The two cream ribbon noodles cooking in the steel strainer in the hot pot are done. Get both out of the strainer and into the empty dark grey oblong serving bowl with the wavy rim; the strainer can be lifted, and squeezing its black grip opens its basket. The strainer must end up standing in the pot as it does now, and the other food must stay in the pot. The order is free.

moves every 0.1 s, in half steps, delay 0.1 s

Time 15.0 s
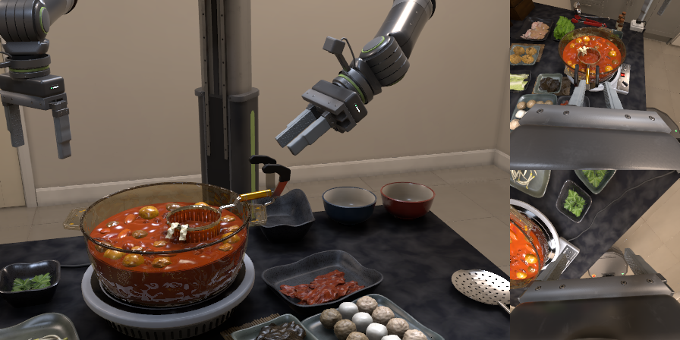C520 R409583500500600500416500554110e407513572 L513577485424556467460500592034e581517566

hold
hold
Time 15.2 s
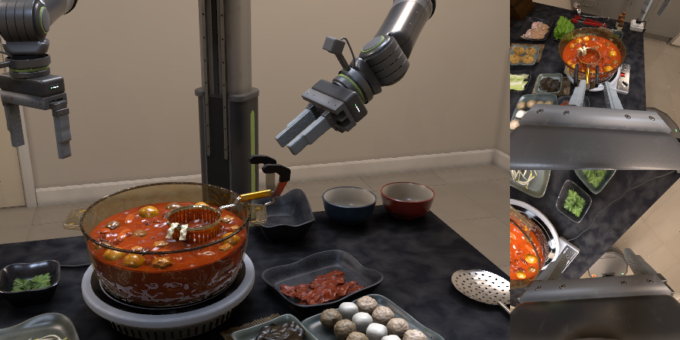C520 R409583500500600500416500554110e407513572 L513577485424556467460500592034e581517566

hold
R500496507 L500494504
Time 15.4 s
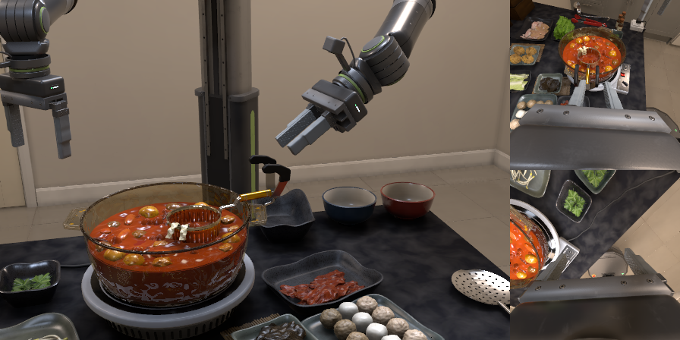C520 R409583500500600500416500554110e407513572 L513577485424556467460500592034e581517566

L499494505
hold
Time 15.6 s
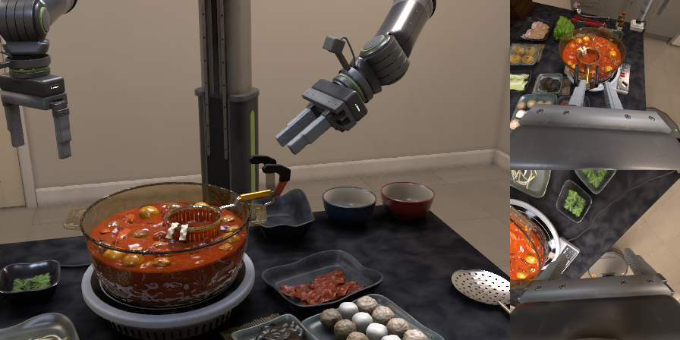C520 R409583499500600500416500554110e407513572 L513577485424556467460500592034e581517566

hold
hold
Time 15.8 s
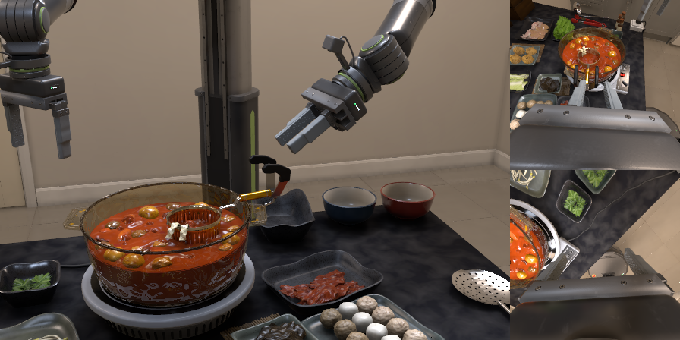C520 R409583500500600500416500554110e407513572 L513577485424556467460500592034e581517566

L487504501
L471510498499498498500
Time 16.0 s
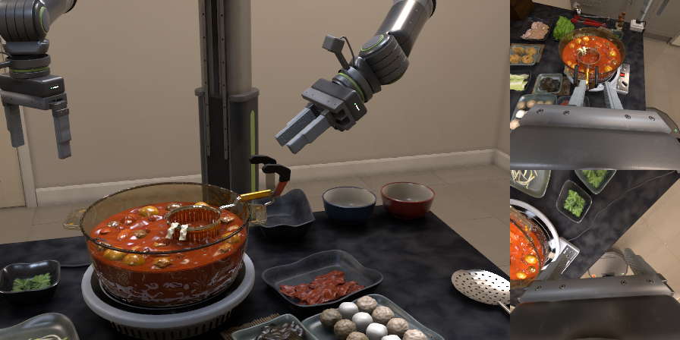C520 R409583500500600500416500554110e407513572 L512577485424556467460500592034e581517566

L459518493499496498500
L456524488
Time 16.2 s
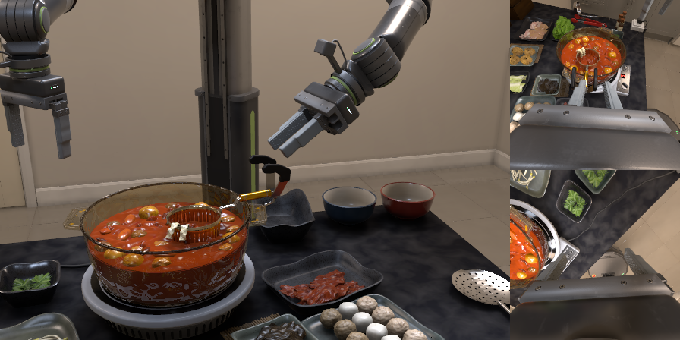C520 R409583500500600500416500554110e407513572 L509579484425556467460500591034e580520566

L458526487
L465522490500500500466
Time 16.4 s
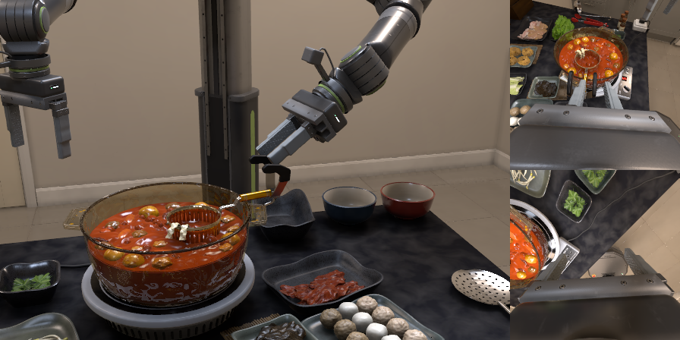C520 R409583500500600500416500554110e407513572 L504582483425556466459500591034e576526565

L475516493
L486508496
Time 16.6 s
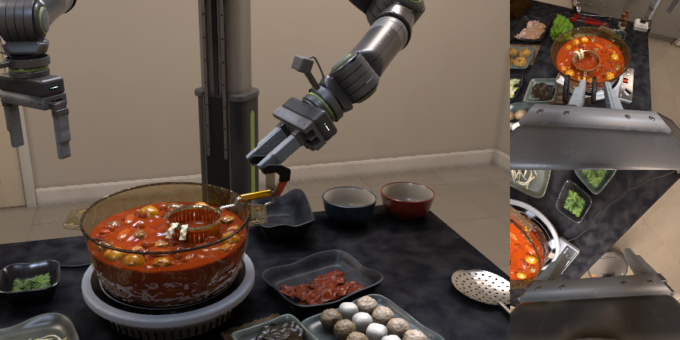C520 R409583499500600500416500554110e407513572 L500584481425556466459500591034e572532565

hold
L499498503
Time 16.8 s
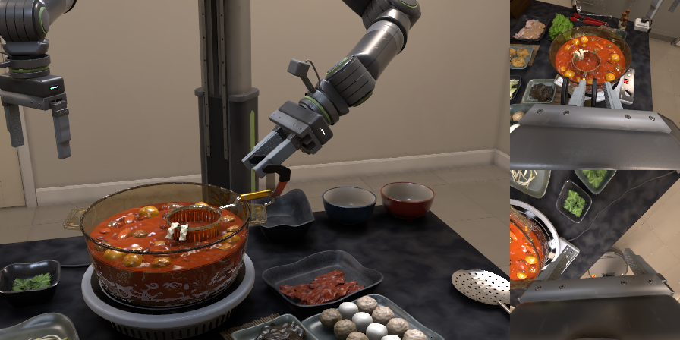C520 R409583499500600500416500554110e407513572 L499585481425556466459500591029e570534564

hold
hold
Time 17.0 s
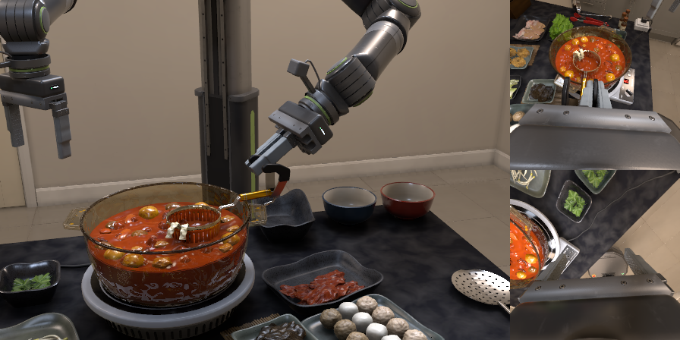C520 R409583499500600500416500554110e407513572 L499585481425556466459500591008e570534564

hold
hold
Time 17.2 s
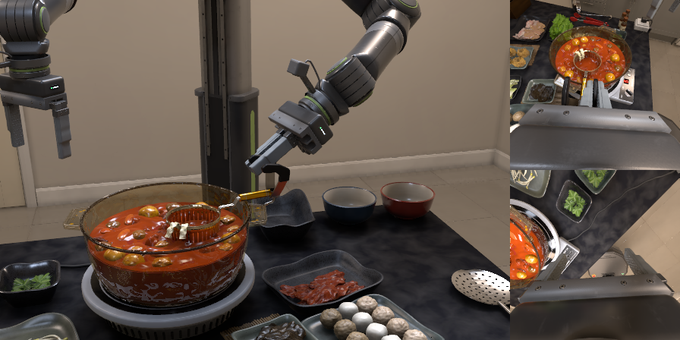C520 R409583500500600500416500554110e408513572 L499585481425556466459500591008e570534564

hold
L499486503500498500500
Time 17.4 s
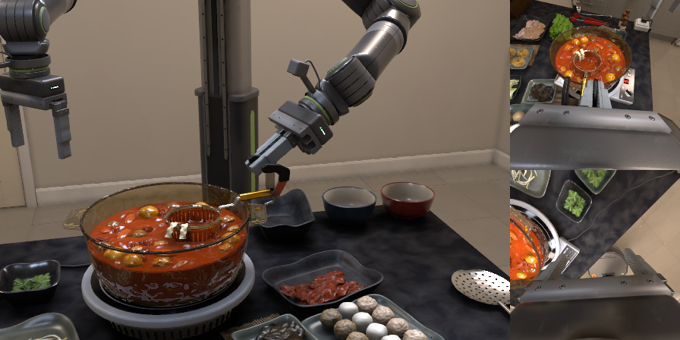C520 R409583500500600500416500554110e407513572 L499585481425556466459500591008e570534564

L499470503
L497446502
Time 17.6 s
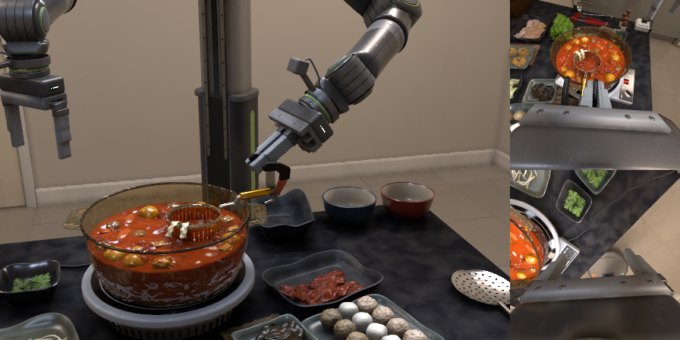C520 R409583499500600500416500554110e407513572 L499584481425557465458500591008e570533564

L498430504
L500428504
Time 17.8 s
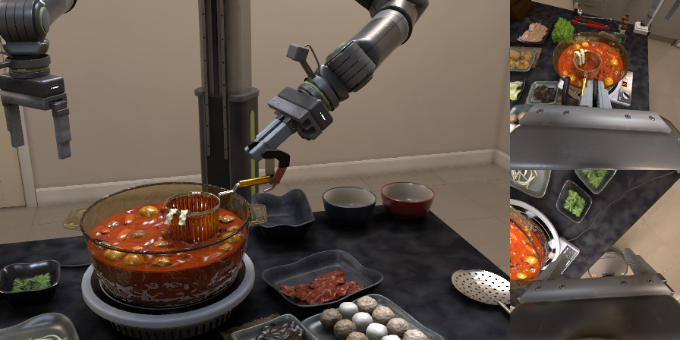C520 R409583499500600500416500554110e407513572 L499577480425557465458500591008e573529563

L498434504
L498452504
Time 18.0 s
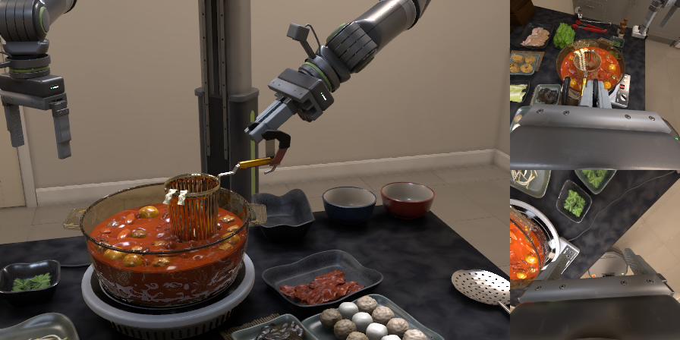C520 R409583499500600500416500554110e407513572 L499570481425557465458500591008e577522561

L498468504
L499474503
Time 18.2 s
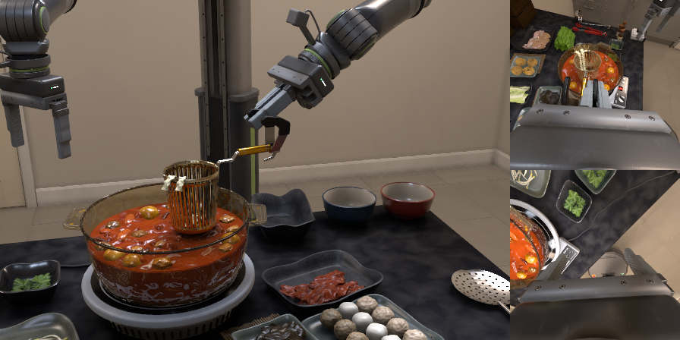C520 R409583499500600500416500554110e407513572 L499566481425557465458500591008e579517560

L499476503
L499478503
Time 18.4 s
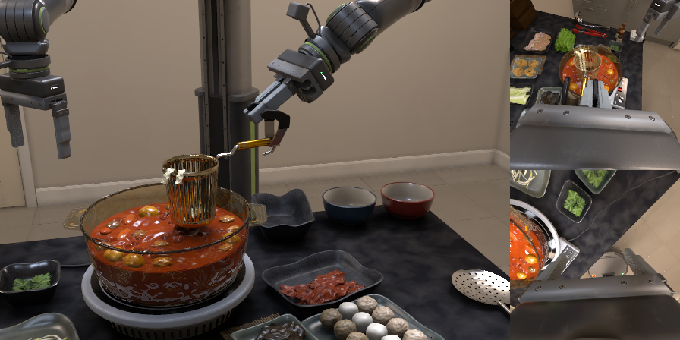C520 R409583499500600500416500554110e407513572 L499563481425557466458500591008e580514559

L499478503
L500476504
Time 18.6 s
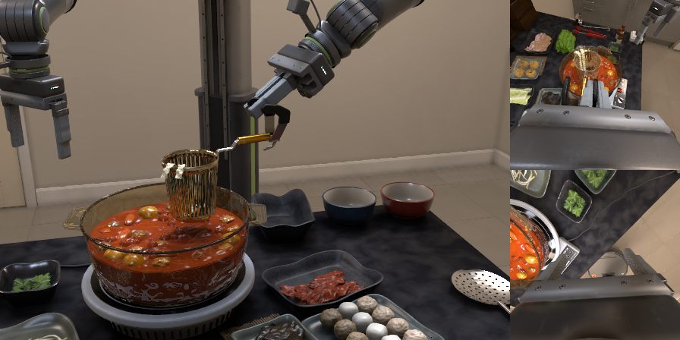C520 R409583499500600500416500554110e407513572 L499561480425557465458500591008e581511558

L500476504
L499478503
